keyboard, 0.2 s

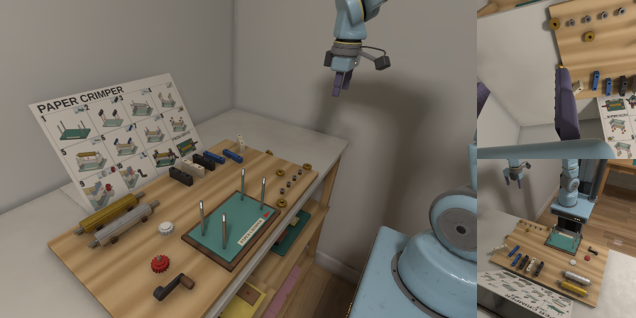R 260 191 659, 0 100 0, -59 0 -81, 72. Camera 1277, 1 52 85, 100 -2 0

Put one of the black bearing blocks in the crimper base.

> x40
